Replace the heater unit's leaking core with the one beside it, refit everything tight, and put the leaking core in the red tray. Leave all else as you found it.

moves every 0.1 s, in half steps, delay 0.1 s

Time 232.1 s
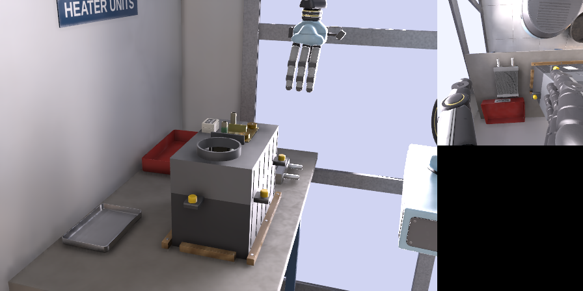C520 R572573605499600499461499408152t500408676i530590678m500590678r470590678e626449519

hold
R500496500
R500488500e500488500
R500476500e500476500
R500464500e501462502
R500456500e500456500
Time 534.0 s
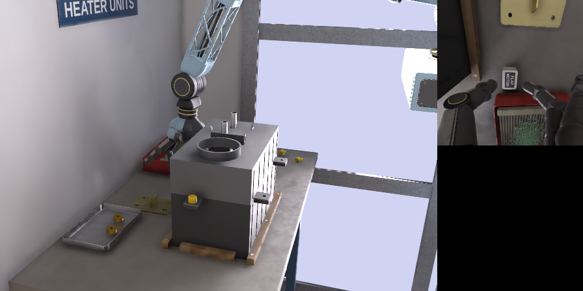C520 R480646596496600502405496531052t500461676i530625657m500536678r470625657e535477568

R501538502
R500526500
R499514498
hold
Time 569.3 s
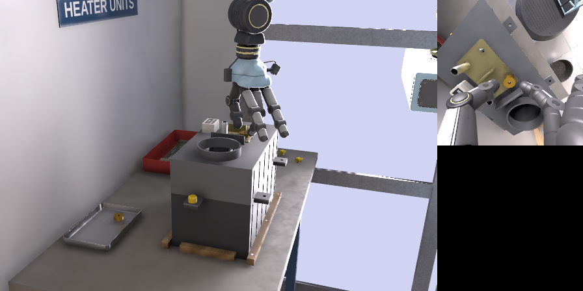C520 R522589539500600500553500415041t500466676i530625657m500530678r470624657e574419557

R500498500500462500500r500501500
R500500500500478500500t500501500
hold
hold
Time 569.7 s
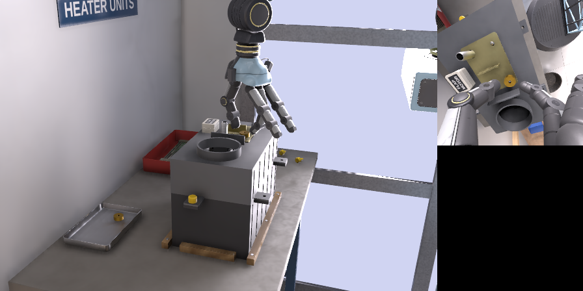C520 R522589539500600500572500431039t500468676i530625657m500530678r470625656e574419560

R502498499500500500500
hold
R500500500t500502500m500498500
Rt500505500m500495500
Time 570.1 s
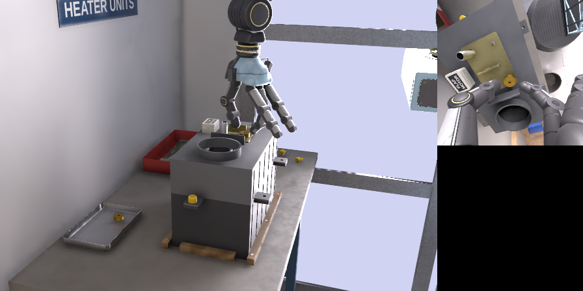C520 R522589539500600500572500431039t500468676i530625657m500530678r470625657e575419561

Rt500509500m500492500
Rt500511500m500490500
Rt500511500m500489500
Rt500503499m500495499r500499501
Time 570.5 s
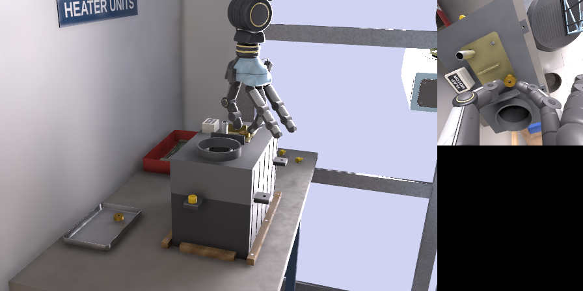C520 R522589539500600500572500431020t500477676i530625657m500521678r470625657e574419560

Rt500501500m500499500r500499500
Rt500503500m500498500
Rt500502499m500497499
Rt500505498i500497502m500492497r500501499
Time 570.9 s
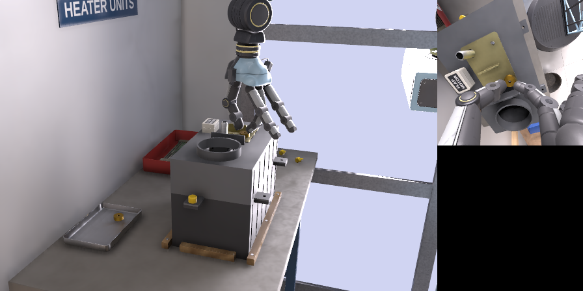C520 R522589539500600500572500431012t500481676i530625657m500517678r470620661e574419560

Rt500502500i500500499m500499500r500505495
Rt500501500i500500499m500498500r500505496
Rt500503499i500496503m500496499r500502498
Rt500499501i500502499m500502501r500505495
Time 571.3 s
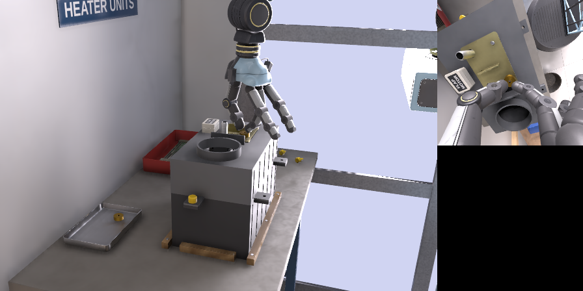C520 R522589539500600500572500431006t500484675i530623658m500513677r470620661e574419560

Rt500501500i500501500m500498500r500503497
Rt500499501i500503498m500503502r500503497
Rm500502501
Rr500506495
hold
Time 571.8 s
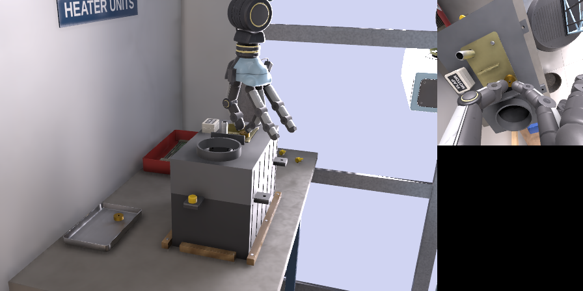C520 R522589539500600500572500431007t500484675i530625657m500514678r470617663e574419560

R500502500r500508493
Rr500503497
R500504500
R500504500
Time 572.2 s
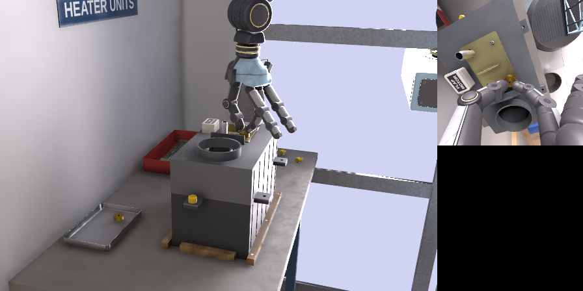C520 R522589539500600500572500431008t500483676i530625657m500514678r470624657e574419560

R501506502
R501506502
hold
Rm500501501
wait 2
R500510500500546500500
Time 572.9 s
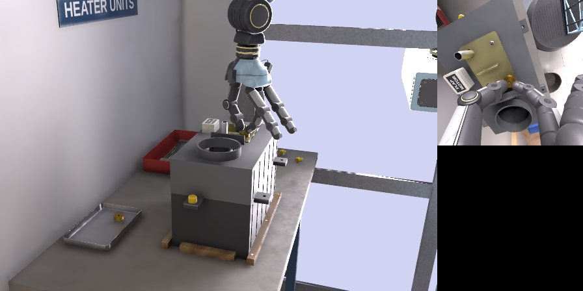C520 R522590539500600500572500431007t500483676i530625657m500514677r470624657e574420561

R500514500500590500500
R498514501501618502500m500503502
R496512501501624502500m500505503
R497510503501628502500t500503499i500499501m500500501r500499501
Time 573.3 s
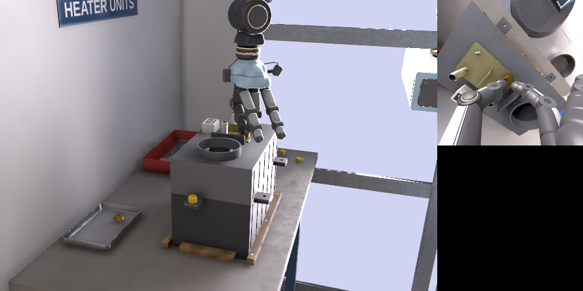C520 R522590539500600500531500405006t500483676i530625657m500512676r470625657e573418554

R499510503500630500500t500505498i500496504m500495499r500493506
R501510502500630500500t500507497i500491507m500492497e488500432
R501510502500628500500i500491507r500492506
R502504499501628502500i500492506r500492506
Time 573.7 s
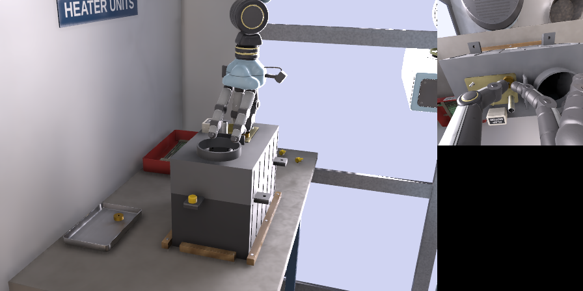C520 R522590539500600499445500417001t500485675i530621661m500510675r470620661e572417542

R499498496501622502500t500504499i500492506r500492506
R499494496501548502500t500496502i500506496m500508504r500507494
R499490496500454500500i500512490r500512490
R500492500500390500500i500510492m500506503
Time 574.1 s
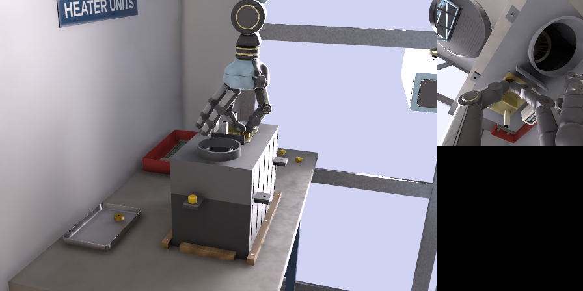C520 R522590539500600500404500473000t500486675i530614666m500508675r470613666e571417532

R500496504500374500500
R500500500499372498500i500505496r500502499
R500500500501374497500
R501500502500376500500i500502498
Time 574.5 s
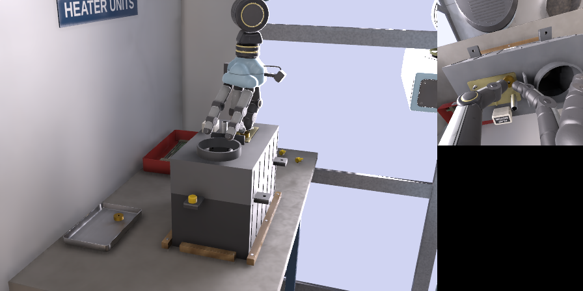C520 R522589539500600500454500411008t500483676i530623659m500514678r470625656e573416543

R501500502500378500500
R503504501500380500500i500502498
R502508499499380498500
R500512500499438498500
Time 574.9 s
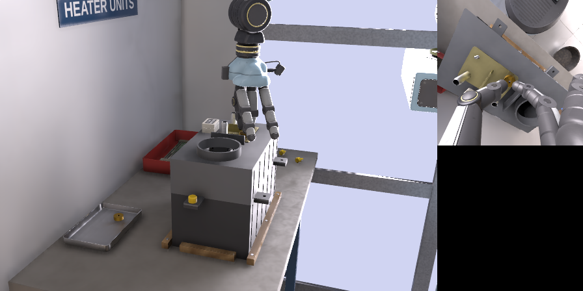C520 R522589539500600500539500408008t500483676i530623659m500514678r470625657e574418555

R499512503500528500500i500503497e489502478
R501514502501596502500m500501501
R499512498501622502500m500501502
R498510501500630500500m500503503
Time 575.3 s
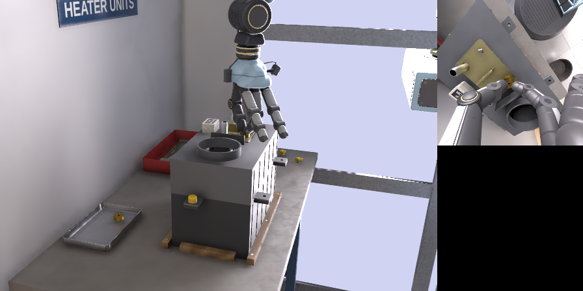C520 R523590539500600500539500408006t500483676i530623659m500513676r470625657e573419554

R499510503500632500500t500501500
R499510503500632500500m500504503
R501510502500632500500m500505504
R501508502500632500500
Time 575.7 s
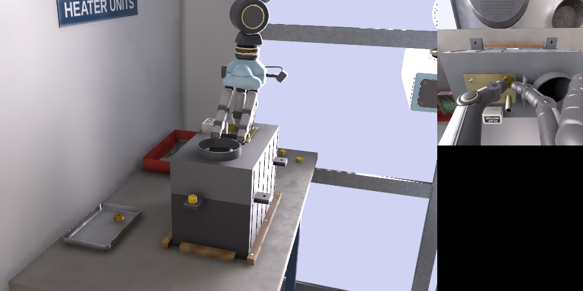C520 R522590539500600499454500411006t500483676i530622659m500512676r470625657e572417543

R503504501502630499500m500506504
R501500502502586499500m500507504
R501496502502492499500
R499496503500414500500m500506503
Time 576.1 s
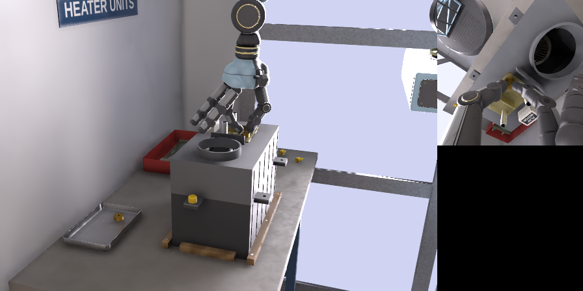C520 R522590539500600500404500472006t500483676i530622659m500513678r470625657e572417533

R499498503500378500500e505498545
R500498500500374500500m500498499
R501500497502374499500m500496498
R500500500502376499500
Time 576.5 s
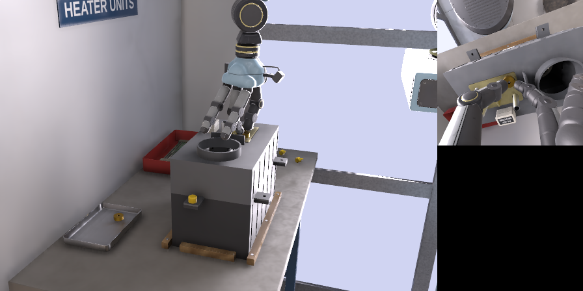C520 R522589539500600500447500415011t500483676i530622659m500518680r470625657e573416541

R501500502499376498500
R501502502499378498500m500499499
R501506502500380500500
R503510501500408500500
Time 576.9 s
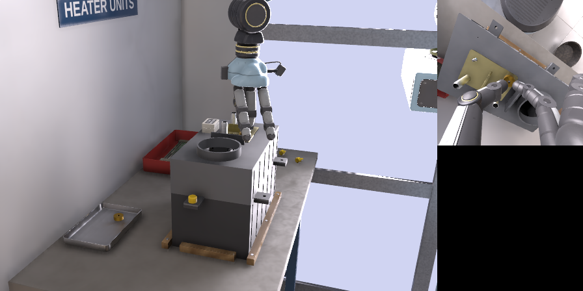C520 R522589539500600500531500405008t500483676i530622659m500515678r470625657e574418553

R500512500500490500500
R501514502500572500500
R498512501500618500500m500502502
R498512501500628500500m500503503
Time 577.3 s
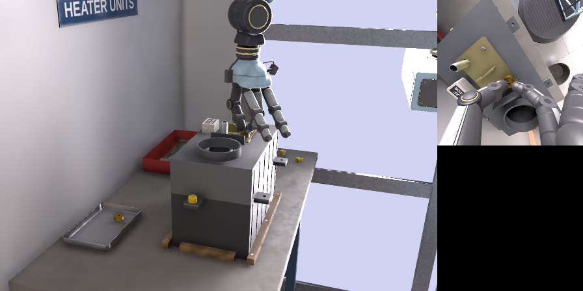C520 R522590539500600500547500412006t500483676i530622659m500512676r470625657e573419555

R498510501501632502500m500504503
R501510502501632502500m500505504
R501510502501632502500e488500432
R501510502500630500500m500506504e489502433
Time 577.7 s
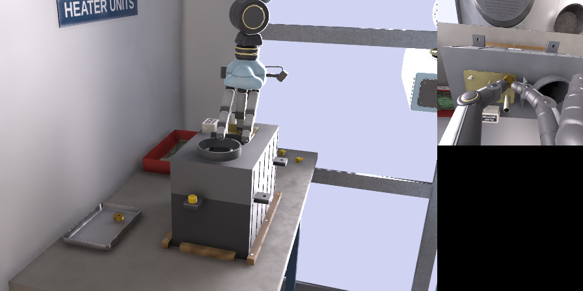C520 R522590539500600500462500408005t500483676i530622659m500511676r470625657e572417544

R503506501500630500500m500507504e491502435
R502500499500616500500m500508505
R500496500500534500500m500509505
R498496501502440499500
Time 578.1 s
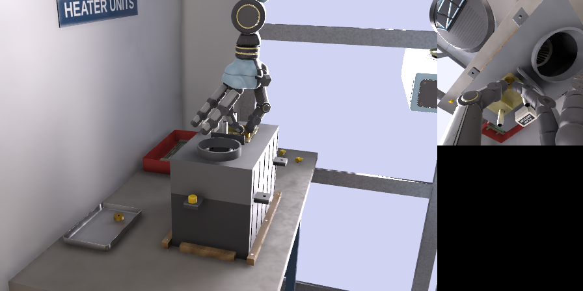C520 R522590539500600500405500469005t500484676i530622659m500512677r470625657e571417533

R499498503502386499500m500508503
R500498500500374500500m500500499
R502498499500374500500m500496497
R501500502500374500500m500495497
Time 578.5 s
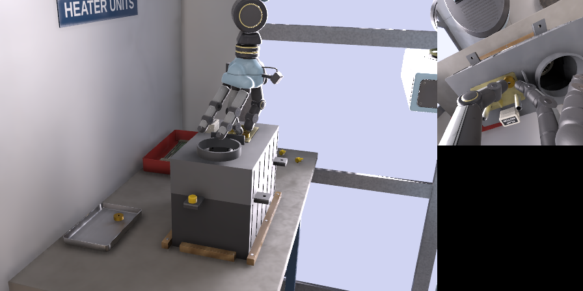C520 R522589539500600500439500421013t500484676i530622659m500520681r470625657e572416540

R501502502499376498500
R500502500499378498500
R500504500500380500500
R501508502500386500500e497514546
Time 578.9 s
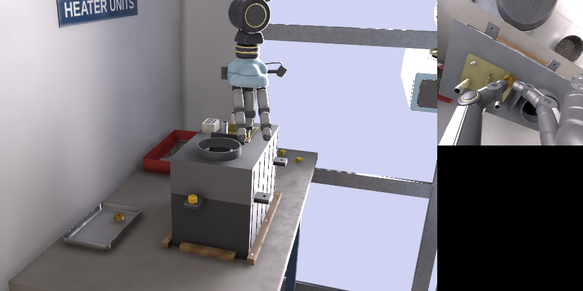C520 R522589539500600500523500403008t500483676i530622659m500515678r470625657e573418552

R500510500500454500500e493508514
R499510498500544500500
R499510498501606502500
R499510498500626500500
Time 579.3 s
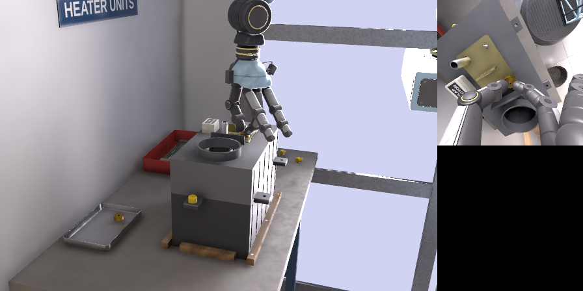C520 R522591539500600500553500416008t500483676i530622659m500515677r470625657e573419556

R498510501498630501500
R500508500498630501500
R500508500500630500500
R500508500500632500500m500501502
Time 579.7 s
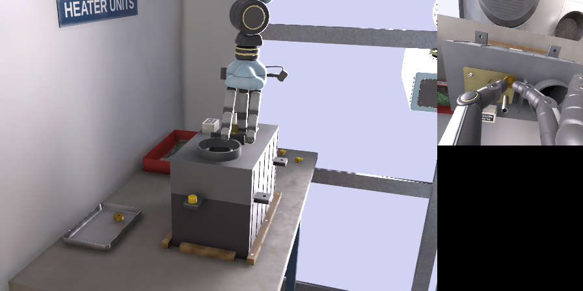C520 R522591539500600500470500405008t500483676i530622659m500514677r470625657e572417545

R501506497500632500500
R501500497501630502500
R501500497500600500500
R500500500500552500500
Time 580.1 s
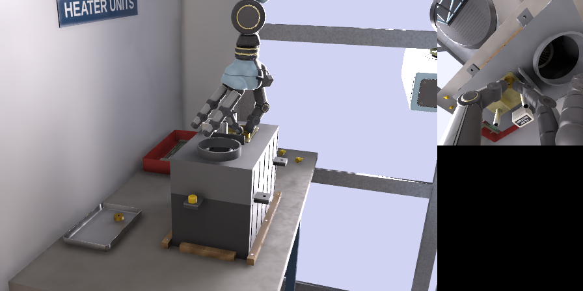C520 R522591539500600500407500464007t500483676i530622659m500514678r470625657e571417533

hold
hold
hold
R501498502500452500500
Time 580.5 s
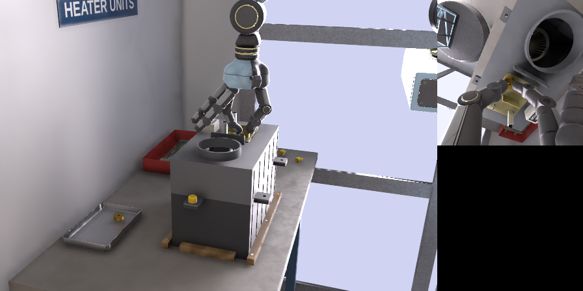C520 R522590539500600500401500485008t500483676i530622659m500515679r470625657e571417531

R501494504500404500500m500501500e510494537
R502494506500376500500
R501496502500374500500m500500499
R499500498500374500500
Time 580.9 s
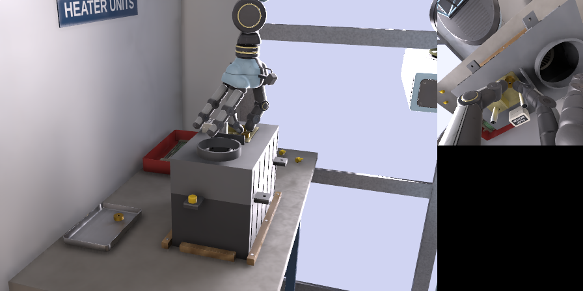C520 R522590540500600500423500436009t500483676i530622659m500515679r470625657e572416537

R499500498500374500500
R502500499502374499500
R502500499501374497500
R500506500499376498500
